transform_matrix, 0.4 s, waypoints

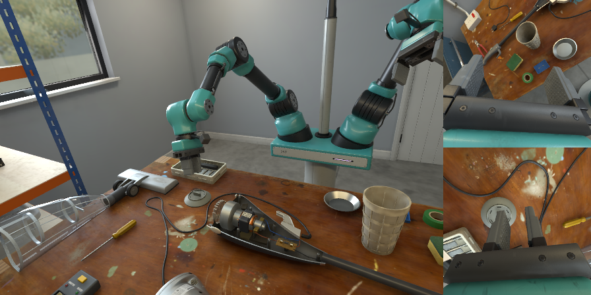R 773 -270 145, 29 26 -92, 96 -12 27, 26. L 525 298 409, 75 -11 -65, -56 -64 -53, 94. Camera 1312 215 540, -76 -50 -41, -51 85 -11
right matrix: 0.039 0.955 0.294 0.773 0.958 -0.119 0.259 -0.270 0.282 0.271 -0.920 0.145; gripper: 0.026
left matrix: 0.363 -0.556 0.748 0.525 -0.759 -0.642 -0.108 0.298 0.540 -0.528 -0.655 0.409; gripper: 0.094

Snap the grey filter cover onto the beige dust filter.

right matrix: -0.010 1.000 -0.001 0.746 0.866 0.009 0.499 -0.319 0.499 0.004 -0.866 0.108; gripper: 0.025
left matrix: 0.364 -0.556 0.748 0.525 -0.759 -0.642 -0.107 0.298 0.539 -0.529 -0.655 0.409
